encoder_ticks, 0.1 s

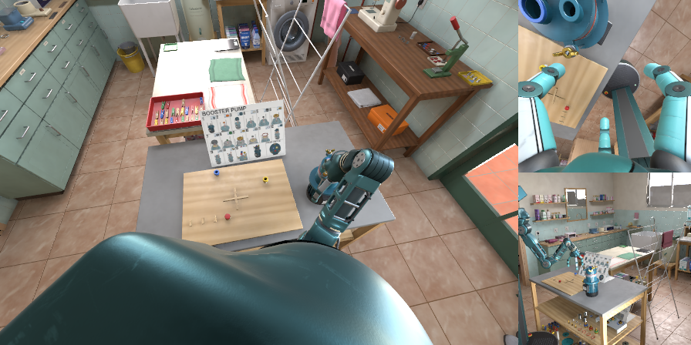R joints 4 24 117 29 -108 152, 493 21 303, 0 0 -100, -75 -67 0, 129, tips 0 -73 153, 63 36 153, -63 37 152. Torso joints 798. Base. Head 34 57. Camera 88 39 899, 45 31 -84, 56 -83 0
2097,2316,3382,2382,817,3773,129,0,-73,153,63,36,153,-63,37,152,798,0,0,2048,2439,2699

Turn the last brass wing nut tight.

2098,2311,3381,2382,821,3768,130,0,-73,153,63,36,153,-64,37,152,798,0,0,2048,2439,2699
